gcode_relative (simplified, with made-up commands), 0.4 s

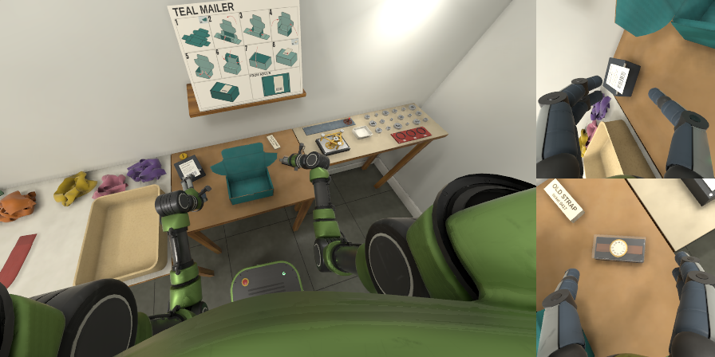R 625 -261 83, 52 -16 -84, -35 -93 -4, 126, tips 0 -76 145, 12 74 147, -12 74 147. L 533 223 160, 86 6 -51, -45 -40 -80, 64, tips 0 41 146, 12 -40 147, -12 -40 147. Base. Camera 99 -13 851, 51 -10 -86, -19 -98 0

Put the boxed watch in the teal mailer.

T1 G91 G1 X39.9 Y0.8 Z-16.1 A-0.6 B2.4 C-6.3 S126.1
T2 G91 G1 X14.0 Y33.3 Z-2.5 A10.3 B3.1 C-11.7 S64.0
